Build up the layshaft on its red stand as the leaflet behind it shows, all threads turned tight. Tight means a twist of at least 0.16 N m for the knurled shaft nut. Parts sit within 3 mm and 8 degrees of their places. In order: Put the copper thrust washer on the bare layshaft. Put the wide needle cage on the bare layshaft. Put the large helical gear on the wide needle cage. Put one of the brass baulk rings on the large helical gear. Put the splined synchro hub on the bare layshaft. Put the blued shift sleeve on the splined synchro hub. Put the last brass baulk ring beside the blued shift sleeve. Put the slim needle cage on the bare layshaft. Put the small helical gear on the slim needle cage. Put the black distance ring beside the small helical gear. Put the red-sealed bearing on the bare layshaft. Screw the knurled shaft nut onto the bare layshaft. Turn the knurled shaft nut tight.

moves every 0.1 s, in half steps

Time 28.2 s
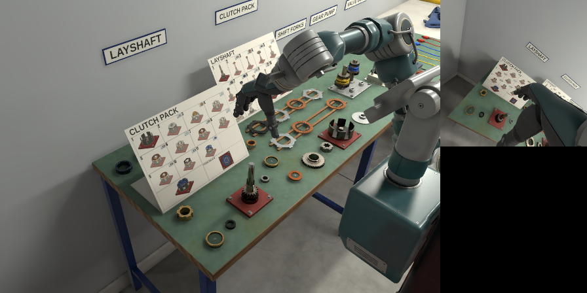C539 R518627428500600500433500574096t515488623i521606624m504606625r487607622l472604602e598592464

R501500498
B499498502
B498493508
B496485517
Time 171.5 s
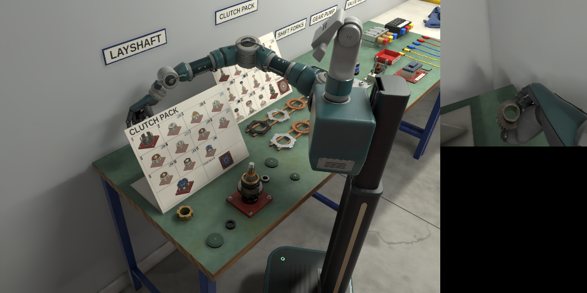C539 R422705531499588453400500501043t514506625i515584626m506546563r490543556l478541551e524654584

R503388499
R503386497
R503388497
R501386496
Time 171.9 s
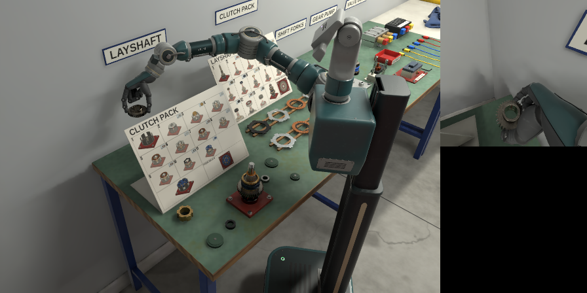C539 R422681531499588453400500501043t514506625i515584626m506546563r490543556l478541551e526644582

R503388497t503525497
R503388497
R503394499e495460471
R503418497e494468473
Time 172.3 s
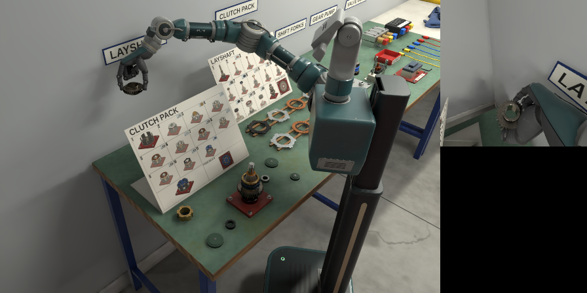C539 R422659531499588453400500501043t515507624i515584626m506546563r490543556l478541551e525635578

R503446497e496480480
R503472499
hold
hold
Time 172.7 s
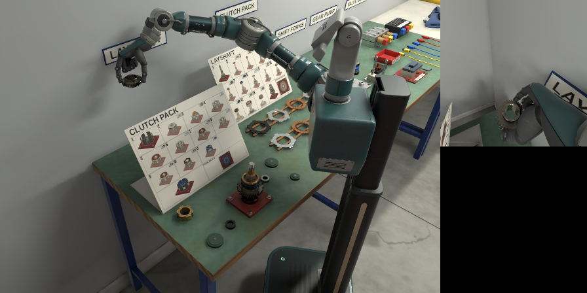C539 R422654531499588453400500501043t515507624i515584626m506546563r490543556l478541551e525632575

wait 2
R503498497
hold
R503500497
hold
R503498497
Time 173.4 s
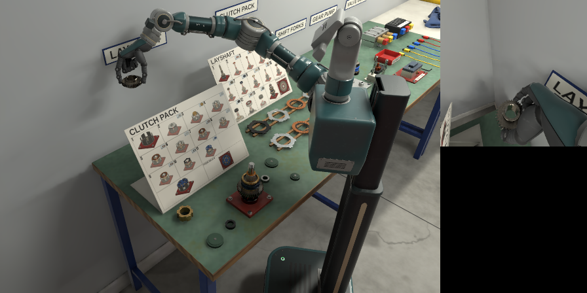C539 R422655531499588453400500501043t515507624i515584626m506546563r490543556l478541551e525632576

hold
hold
B496501501
B485503505
B469505511
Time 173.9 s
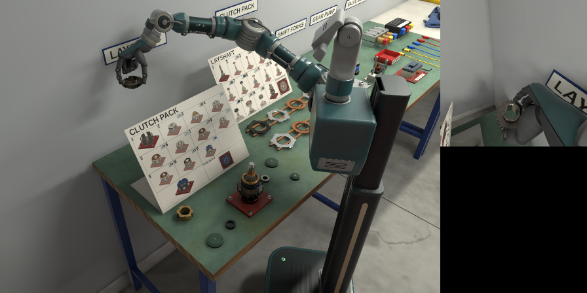C539 R423655529500588453400500501043t515507624i515584626m506546563r490543556l478541551e527632575

B455507516
B446508518
B443509518
B447508517
